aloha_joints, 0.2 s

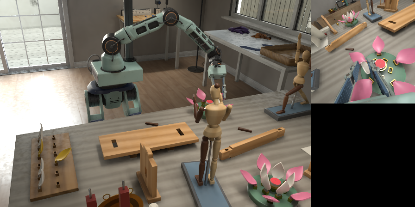R joints -75 60 -1 73 -57 65 131, 397 520 107, 73 -24 -64, -35 -93 -6, 30. Torso joints 375. Base. Camera 1578 -352 790, -82 33 -46, 37 93 2
[-1.312, 1.049, -0.021, 1.273, -0.987, 1.135, 2.281, 0.22, 0.375, 0.000, 0.000, 0.000]

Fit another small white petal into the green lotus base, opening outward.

[-1.312, 1.040, -0.020, 1.277, -0.985, 1.138, 2.277, 0.22, 0.375, 0.000, 0.000, 0.000]
